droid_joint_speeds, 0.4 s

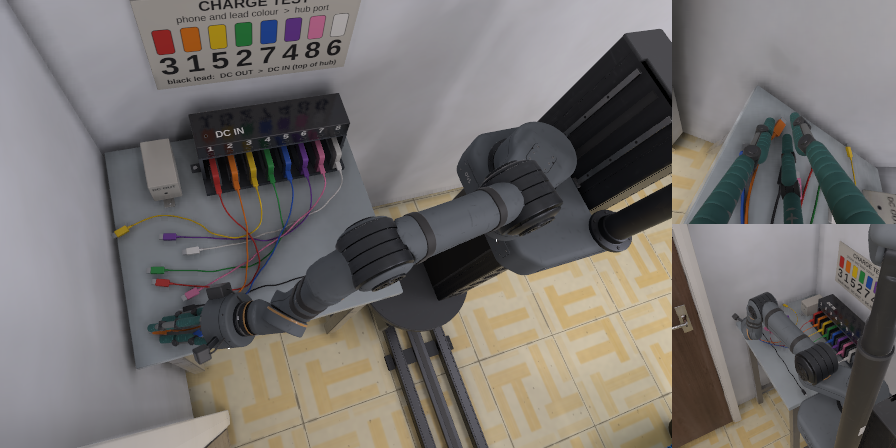R joints -35 27 78 82 44 -43 87, 822 75 28, 79 -22 -57, 55 -15 82, 29. Torso joints 788. Base. Camera 678 267 960, -27 -32 -91, -94 30 17

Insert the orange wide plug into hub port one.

[0.02, -0.02, 0.08, -0.08, 0.01, 0.00, 0.00, 0.77, 0.000, 0.000, 0.000, 0.000]
